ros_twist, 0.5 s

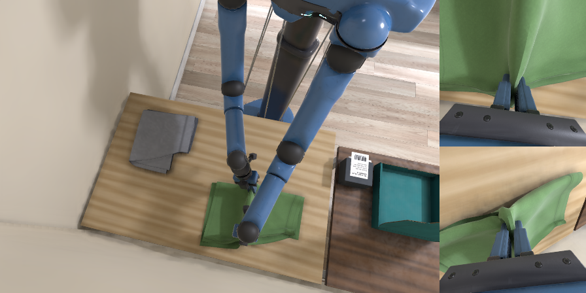R 487 209 77, 6 46 -89, -38 83 40, 12. L 660 289 64, 0 0 -100, -41 91 0, 14. Base. Camera 736 248 1280, -25 -21 -94, -61 79 -2

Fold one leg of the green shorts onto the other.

right_twist: {linear: {x: 0.001, y: 0.000, z: 0.019}, angular: {x: 0.00, y: 0.00, z: 0.00}}
right_gripper: {position: 0.006}
left_twist: {linear: {x: 0.000, y: 0.000, z: 0.018}, angular: {x: 0.00, y: 0.00, z: 0.00}}
left_gripper: {position: 0.007}
cmd_vel: {linear: {x: 0.000, y: 0.000}, angular: {z: 0.000}}
